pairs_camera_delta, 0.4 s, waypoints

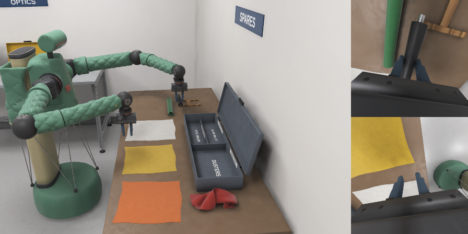R -272 95 1740, 2 91 42, -100 4 -5, 32. L 28 -122 2173, 2 91 42, 100 -5 5, 31. Base. Camera 1686, -2 -91 -42

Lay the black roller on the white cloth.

R: position x=+0 y=+0 z=+0 | L: position x=-101 y=+56 z=-113 rotation rx=-0.1 ry=+0.0 rz=+0.2 grip=-31 | base forward=+0 left=+0 turn_left=+0.0
